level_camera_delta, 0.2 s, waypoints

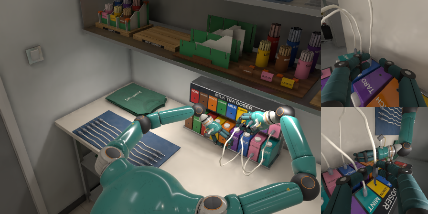R 373 815 1069, -54 67 52, -54 -74 40, 8, tips 0 -12 143, 12 12 145, -12 14 146. L 338 978 1121, 63 66 -41, -51 74 43, 20, tips 0 19 145, 12 -18 146, -12 -18 147. Base. Camera 1060, 0 55 83, 100 0 0

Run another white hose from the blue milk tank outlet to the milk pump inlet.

R472500526500500500492t500514494i500491496m500487495 L456487507499487508499t500500500i500499500m500500500 B500500500
